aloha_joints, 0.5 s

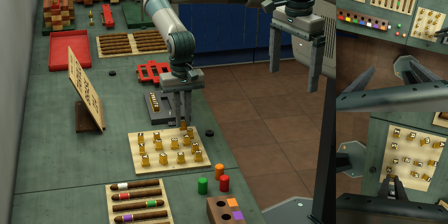R joints 95 30 -104 109 -89 78 6, 560 -112 57, 0 0 -100, 95 -31 0, 17. L joints 120 51 -89 120 119 -101 72, 460 249 325, 0 0 -100, 0 -100 0, 128. Torso joints 703. Base. Camera 1361 1184 921, -44 -76 -48, -86 51 -3
[2.091, 0.889, -1.553, 2.093, 2.071, -1.762, 1.258, 1.00, 1.665, 0.530, -1.810, 1.901, -1.554, 1.362, 0.099, 0.13, 0.703, 0.000, 0.000, 0.000]

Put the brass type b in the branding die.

[2.092, 0.888, -1.553, 2.095, 2.071, -1.762, 1.259, 1.00, 1.731, 0.706, -1.807, 2.022, -1.518, 1.398, 0.051, 0.00, 0.704, 0.000, 0.000, 0.000]
